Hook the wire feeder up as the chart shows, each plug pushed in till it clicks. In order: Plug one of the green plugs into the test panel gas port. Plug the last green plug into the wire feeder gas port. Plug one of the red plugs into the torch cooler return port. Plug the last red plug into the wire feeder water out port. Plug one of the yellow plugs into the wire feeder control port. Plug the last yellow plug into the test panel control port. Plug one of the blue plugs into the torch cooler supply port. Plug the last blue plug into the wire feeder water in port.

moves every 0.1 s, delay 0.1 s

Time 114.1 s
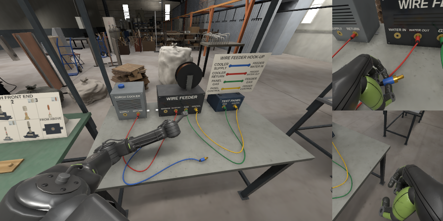C537 R613588277472587541594518528012t517527606i517567608m506543574r490540566l479539560e623563178 L507632374537588530565499424004t518467606i519441608m507455563r490457556l478458551e436608316

L446497513499488498500e467491493
L447497513499488498500e469490492
L447498512499488498500e470489491
L446499511499487498500e471489490
L446500511499486498500e473489490
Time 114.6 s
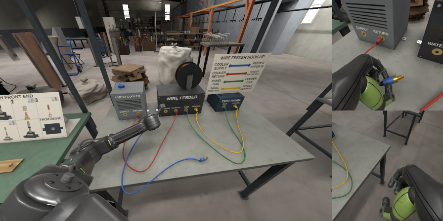C537 R613588277472587541594517528012t517527606i517567608m506543574r490540566l479539560e623563179 L478630382533587536580494441004t518467606i519441608m507455563r490457556l478458551e417603312

L447501511499486497500e476488490
L447503510499485497500e479489491
L447504510499483497500e482489492
L449506511499482497500
L452506512499482497500
